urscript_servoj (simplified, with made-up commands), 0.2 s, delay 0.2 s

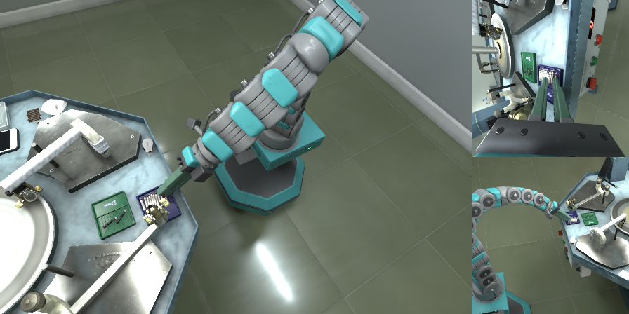R joints 63 -2 -11 28 -10 12 -46, 226 -498 778, -7 -73 -68, 6 68 -73, 9. Torso joints 211. Camera 516 -500 1354, -44 29 -85, 48 87 5
servoj([1.1017, -0.0265, -0.1846, 0.4828, -0.1791, 0.2078, -0.7950])
rq_move(225)
set_torso([0.211])

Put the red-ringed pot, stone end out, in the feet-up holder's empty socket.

servoj([1.1076, -0.0213, -0.1816, 0.4773, -0.1815, 0.2099, -0.7958])
rq_move(224)
